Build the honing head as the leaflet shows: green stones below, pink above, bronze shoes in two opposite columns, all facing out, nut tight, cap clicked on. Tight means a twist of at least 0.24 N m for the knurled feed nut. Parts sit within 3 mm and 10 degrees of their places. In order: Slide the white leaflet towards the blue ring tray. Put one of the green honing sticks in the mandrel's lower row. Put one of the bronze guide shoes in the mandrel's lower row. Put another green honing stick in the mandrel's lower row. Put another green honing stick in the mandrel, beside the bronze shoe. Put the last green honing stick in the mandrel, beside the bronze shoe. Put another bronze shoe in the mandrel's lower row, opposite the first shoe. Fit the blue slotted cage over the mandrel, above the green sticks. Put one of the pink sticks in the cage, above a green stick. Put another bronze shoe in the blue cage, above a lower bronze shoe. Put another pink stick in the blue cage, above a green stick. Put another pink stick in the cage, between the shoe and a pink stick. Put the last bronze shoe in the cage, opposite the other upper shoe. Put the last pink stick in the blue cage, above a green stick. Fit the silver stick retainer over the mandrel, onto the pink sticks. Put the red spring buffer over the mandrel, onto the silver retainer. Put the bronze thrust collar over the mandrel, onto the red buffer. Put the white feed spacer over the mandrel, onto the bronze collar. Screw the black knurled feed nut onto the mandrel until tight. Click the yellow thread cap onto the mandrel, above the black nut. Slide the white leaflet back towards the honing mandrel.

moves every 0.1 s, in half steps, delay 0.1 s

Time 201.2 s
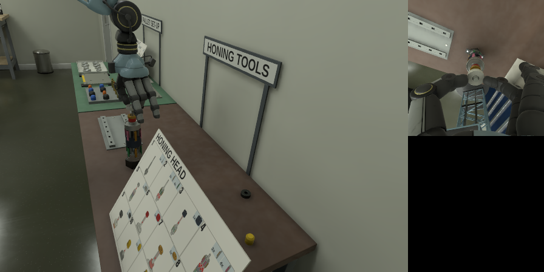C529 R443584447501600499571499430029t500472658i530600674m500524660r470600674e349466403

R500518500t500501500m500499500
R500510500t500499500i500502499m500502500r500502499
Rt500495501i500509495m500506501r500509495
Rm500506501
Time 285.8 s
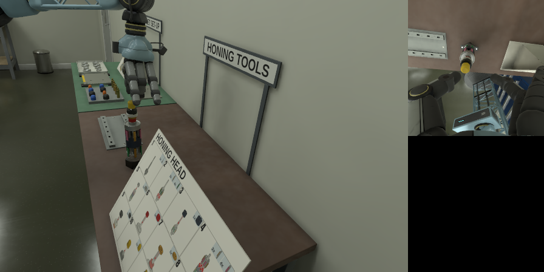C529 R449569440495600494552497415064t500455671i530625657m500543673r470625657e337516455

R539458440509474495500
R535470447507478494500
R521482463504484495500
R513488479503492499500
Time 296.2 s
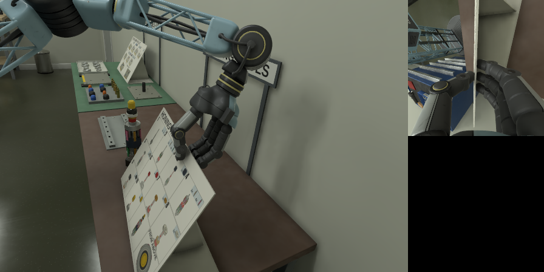C529 R495581375456588484583547530000t500486675i530507678m500508678r470509677e414509415

Rt500499500i500501500m500501500r500501500
hold
Rt500499500i500501500m500501500r500501500
Rr500501500
Rt500497500i500503500m500503500r500503500
Rt500492499i500508499m500508499r500507500
Rt500489500i500513500m500512500r500511501
Rt500488500i500514500m500513500r500512501
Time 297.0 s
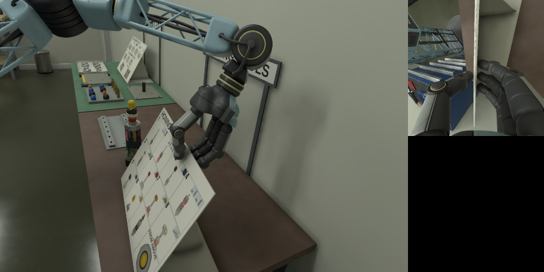C529 R495581375456588484583547530010t500481675i530513678m500514678r470514677e414509415

Rt500493500
Rt500497500r500505500
hold
Rm500501500
hold
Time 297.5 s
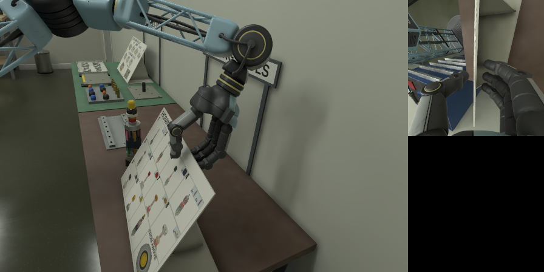C529 R495581375456588484583547530030t500472676i530525678m500525678r470525678e414509415

hold
R500498500
R506488502
R511474505
R517460505501500498500
R521448506
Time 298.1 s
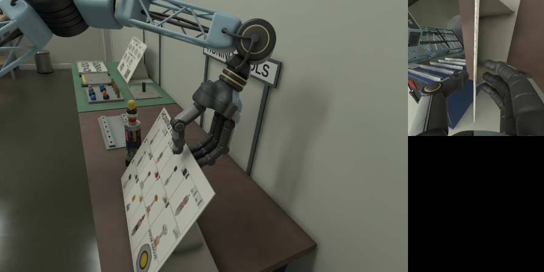C529 R497577376456588484583547530030t500472676i530525678m500525678r470525678e415508414

R522440509502500494500e506490481
R520436508503500493500t500498500i500502500m500502500r500502500e500486483
R517428507505500489500t500495500i500506500m500506500r500506500e492474482
R516422504506500485500t500491500i500509500m500509500r500509500e484464481
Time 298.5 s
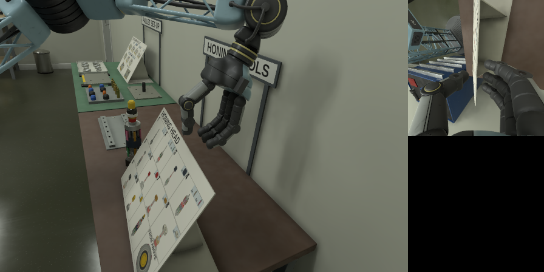C529 R502564378460591485585542531031t500471676i530526678m500526678r470526678e416506410

R511420505506500481500t500492500i500508500m500508500r500508500e475458481
R507424503506500479500t500494500e467456485
R504438502507500483500
R500460500505500489500r500501500
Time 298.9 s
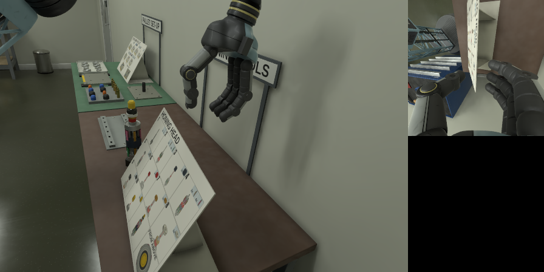C529 R504547379474596490590528533048t500463676i530535678m500535678r470535678e411497406

R502482501502500494500
hold
R500500500
hold
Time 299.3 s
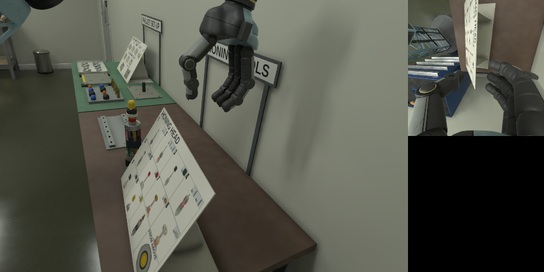C529 R505544379477597491591525533049t500462676i530535678m500535678r470535678e408494404

hold
hold
hold
R500502500
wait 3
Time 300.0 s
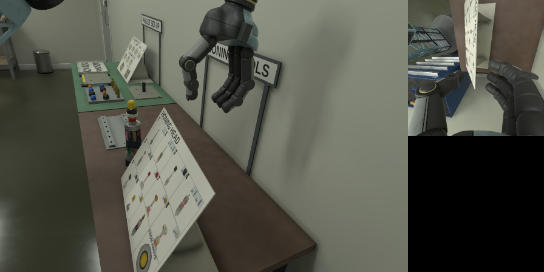C529 R505544379477597491591525533049t500462676i530535678m500535678r470535678e408494405

hold
hold
hold
hold
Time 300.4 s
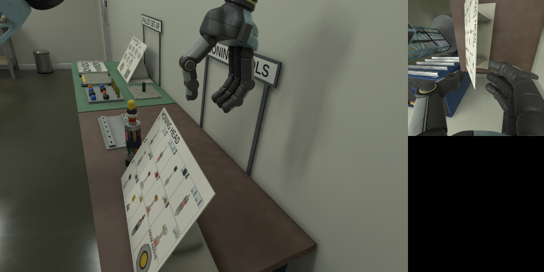C529 R505544379477597491591525533049t500462676i530535678m500535678r470535678e408494405

hold
hold
hold
hold
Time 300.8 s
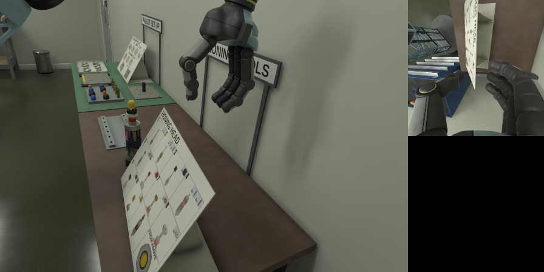C529 R505544379477597491591525533049t500462676i530535678m500535678r470535678e408494405

done
